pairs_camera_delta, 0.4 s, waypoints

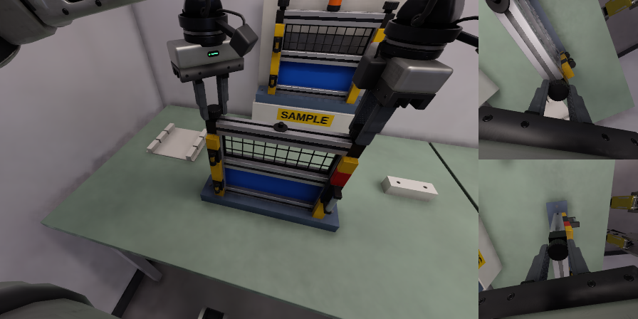R 211 -50 318, -1 71 71, -14 70 -70, 30. L -51 -99 366, 0 71 71, -86 36 -36, 30. Base. Head 15 45. Camera 480, 0 -71 -71

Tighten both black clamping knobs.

R: position x=+0 y=+1 z=+1 rotation rx=+0.0 ry=+12.1 rz=+12.0 grip=-30 | L: position x=+0 y=-1 z=+0 rotation rx=+0.1 ry=+37.0 rz=+36.9 grip=-30 | base forward=+0 left=+0 turn_left=+0.0
